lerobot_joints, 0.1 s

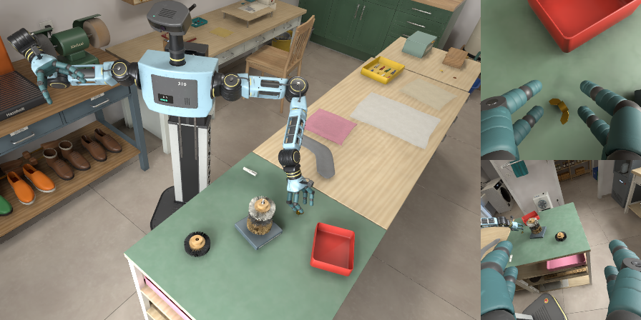R joints 49 77 2 104 -51 85 -97, 416 -286 504, 44 78 -44, 78 -58 -25, 112, tips 19 -66 131, 19 66 131, -19 66 131, -19 -66 131. L joints 64 102 -93 107 -130 47 -14, 394 602 60, 36 41 -84, 75 -67 0, 45, tips 19 30 131, 19 -30 131, -19 -30 131, -19 30 131. Torso joints 752. Base. Camera 1349 393 1158, -73 -5 -68, -13 99 7
{"right_j1.pos": 48.8, "right_j2.pos": 77.4, "right_j3.pos": 1.8, "right_j4.pos": 104.5, "right_j5.pos": -51.2, "right_j6.pos": 84.7, "right_j7.pos": -96.8, "right_grip.pos": 100, "right_thumb_x.pos": 18.6, "right_thumb_y.pos": -65.8, "right_thumb_z.pos": 131.2, "right_index_x.pos": 18.6, "right_index_y.pos": 65.7, "right_index_z.pos": 131.2, "right_middle_x.pos": -18.6, "right_middle_y.pos": 65.7, "right_middle_z.pos": 131.2, "right_ring_x.pos": -18.6, "right_ring_y.pos": -65.7, "right_ring_z.pos": 131.2, "left_j1.pos": 64.1, "left_j2.pos": 101.7, "left_j3.pos": -92.6, "left_j4.pos": 106.6, "left_j5.pos": -130.2, "left_j6.pos": 47.2, "left_j7.pos": -14.0, "left_grip.pos": 40, "left_thumb_x.pos": 18.6, "left_thumb_y.pos": 30.5, "left_thumb_z.pos": 131.3, "left_index_x.pos": 18.6, "left_index_y.pos": -30.3, "left_index_z.pos": 131.4, "left_middle_x.pos": -18.6, "left_middle_y.pos": -30.3, "left_middle_z.pos": 131.0, "left_ring_x.pos": -18.6, "left_ring_y.pos": 30.2, "left_ring_z.pos": 131.4, "t1.pos": 751.7, "forward.pos": 0.0, "left.pos": 0.0, "turn_left.pos": 0.0}

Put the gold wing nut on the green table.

{"right_j1.pos": 48.8, "right_j2.pos": 77.4, "right_j3.pos": 1.8, "right_j4.pos": 104.5, "right_j5.pos": -51.2, "right_j6.pos": 84.7, "right_j7.pos": -96.8, "right_grip.pos": 100, "right_thumb_x.pos": 18.6, "right_thumb_y.pos": -65.8, "right_thumb_z.pos": 131.2, "right_index_x.pos": 18.6, "right_index_y.pos": 65.7, "right_index_z.pos": 131.2, "right_middle_x.pos": -18.6, "right_middle_y.pos": 65.7, "right_middle_z.pos": 131.2, "right_ring_x.pos": -18.6, "right_ring_y.pos": -65.7, "right_ring_z.pos": 131.2, "left_j1.pos": 64.1, "left_j2.pos": 101.7, "left_j3.pos": -92.8, "left_j4.pos": 106.6, "left_j5.pos": -130.5, "left_j6.pos": 46.9, "left_j7.pos": -13.6, "left_grip.pos": 40, "left_thumb_x.pos": 18.6, "left_thumb_y.pos": 31.1, "left_thumb_z.pos": 131.2, "left_index_x.pos": 18.6, "left_index_y.pos": -30.2, "left_index_z.pos": 131.4, "left_middle_x.pos": -18.6, "left_middle_y.pos": -31.0, "left_middle_z.pos": 131.2, "left_ring_x.pos": -18.6, "left_ring_y.pos": 31.0, "left_ring_z.pos": 131.3, "t1.pos": 751.7, "forward.pos": -0.1, "left.pos": 0.0, "turn_left.pos": 0.0}
